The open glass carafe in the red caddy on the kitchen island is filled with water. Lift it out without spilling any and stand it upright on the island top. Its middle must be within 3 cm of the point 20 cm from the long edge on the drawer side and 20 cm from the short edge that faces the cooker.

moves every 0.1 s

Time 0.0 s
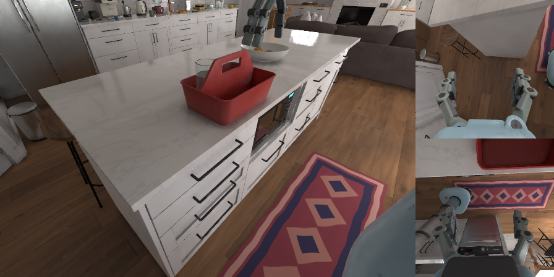C540 R538521369500600500569500573104e607468328 L363551269505573568576541450104e417536182

hold
R497500505502500502500e498518501
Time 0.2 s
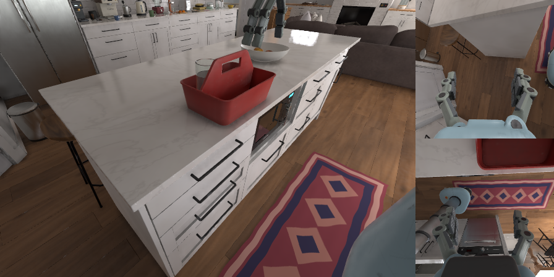C540 R538521369500600501569500573104e607468328 L363551269505573568576541450104e417536182

R492501514504501505500e495537502
R486505526507502508500e485555503
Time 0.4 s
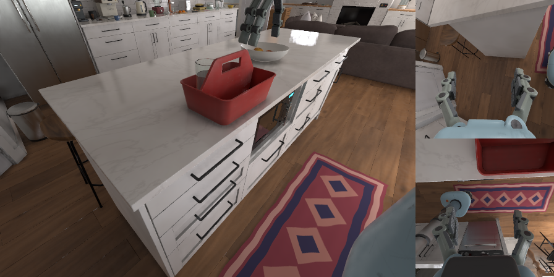C540 R536522373495600504569500572104e606475328 L363551269505573568576541450104e417536182

R480509537509503509500e475563505
R475512543509504509500
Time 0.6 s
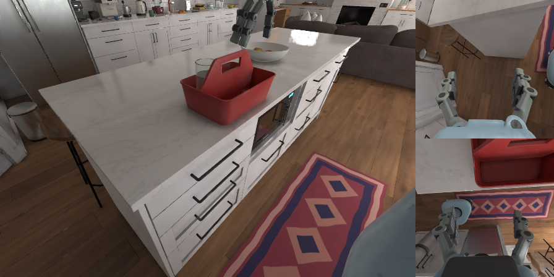C540 R532524381488599511571501571104e601488329 L363551269505573568576541450104e417536182

R472512545509504509500
R470511546510504508500 L500500499
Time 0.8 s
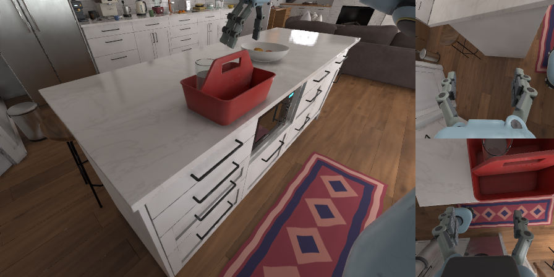C540 R528526388483597515572502569104e592500330 L363552269505573568576541450104e417536181

R469509546510505507500
R468506546510505506500
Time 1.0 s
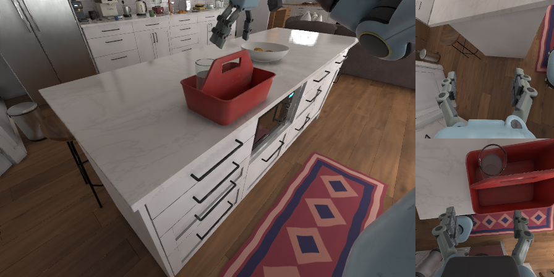C540 R520528401478595523575501566104e581507332 L363551269505573568576541450104e417536181

R468504546510504505500
R468504545510504504500
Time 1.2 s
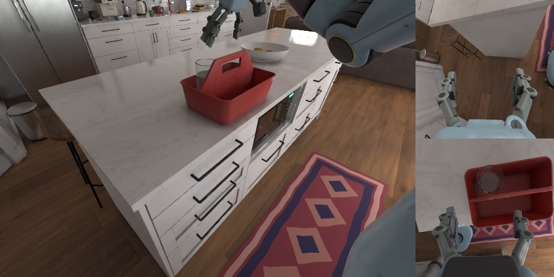C540 R513529410475592530577500564104e570511333 L363552269505573568576541450104e417536181

R468506544510504504500
R471513540508505504500
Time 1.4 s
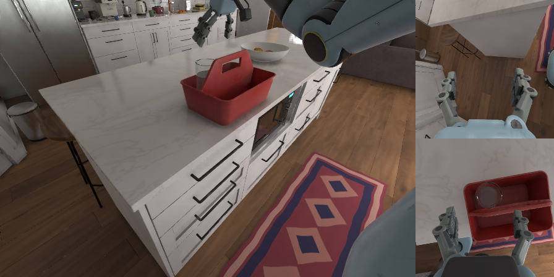C540 R506531420473590536579499562104e559511335 L363552269505573568576541450104e417536181

R476521536506506504500
R483524527504505503500
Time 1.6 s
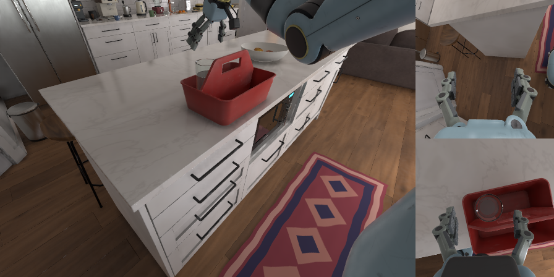C540 R502536427473588539581500558104e551510336 L363552269505573568576541450104e418536181

R491522516503504502500
R498515508502503502500
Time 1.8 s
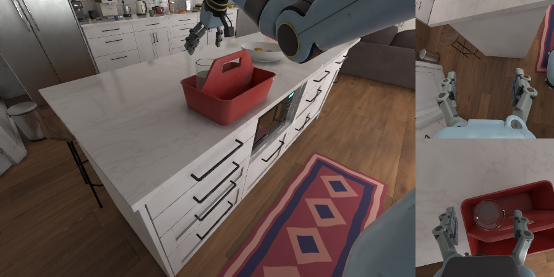C540 R500540429473587540583500556104e548510335 L363552269505573568576541450104e418536181

R501507503
hold
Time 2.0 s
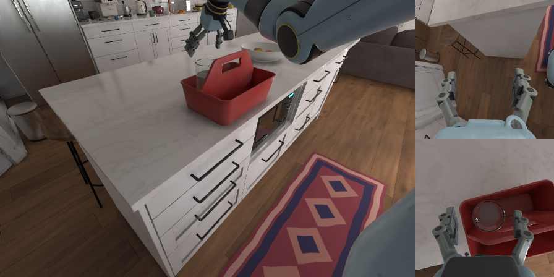C540 R500541430472587541583500556104e547510335 L363552269505573568576541450104e417536181

hold
R501501500
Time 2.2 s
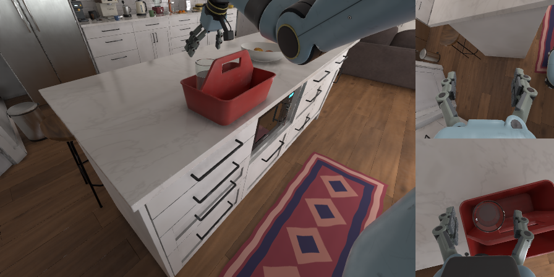C540 R500541430472587541583500556104e548510335 L363552269505573568576541450104e417536181

R502507503500502500500
R503515506500503500500
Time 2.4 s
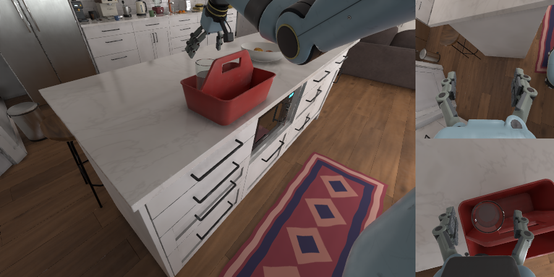C540 R501543431473587542584500554104e547510335 L363552269505573568576541450104e417536182

R502523506
R502527504500501500500
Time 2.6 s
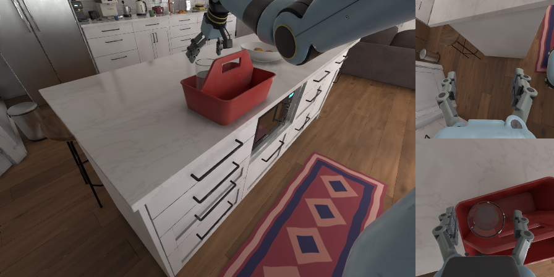C540 R501547432473587542584500554104e546511335 L363552269505573568576541450104e417536181

R501525501
R501520500501501500500
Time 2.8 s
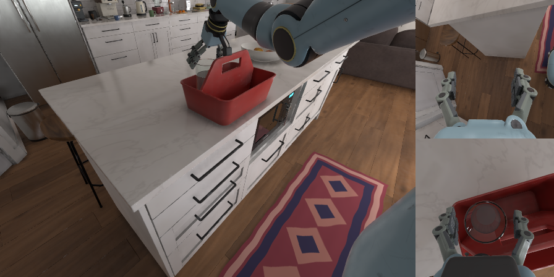C540 R501554432473587542585501553104e546511335 L363552269505573568576541450104e417536181

R501516499
R500513499
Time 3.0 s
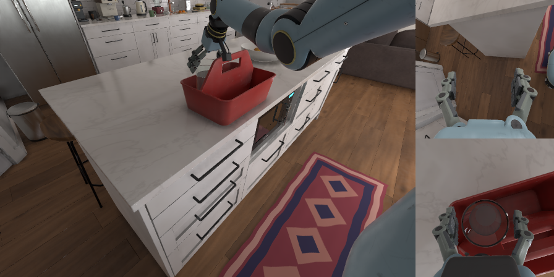C540 R502557432474586543585500553104e545513334 L363552269505573568576541450104e417536181

R500507499
hold
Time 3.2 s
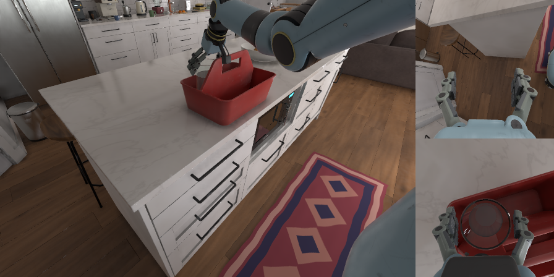C540 R501558432474586543585500553104e545513334 L363552269505573568576541450104e417536181

hold
hold
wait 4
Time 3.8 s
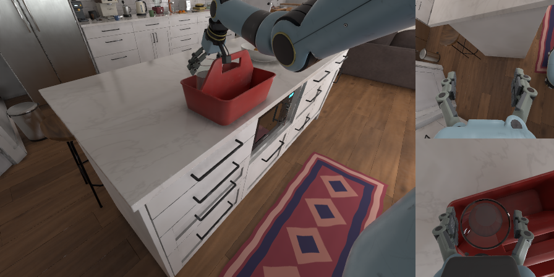C540 R501558432474586543585500553104e545513334 L363552269505573568576541450104e417536181

R500499500500500500467
hold
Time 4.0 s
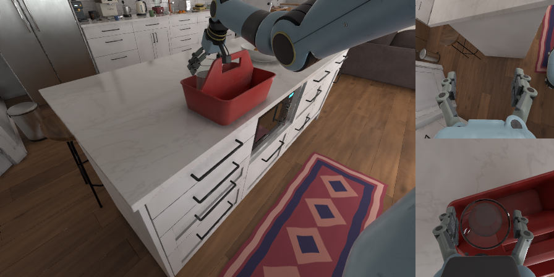C540 R501558432474586543585500553103e545513334 L363552269505573568576541450104e417536181

hold
hold
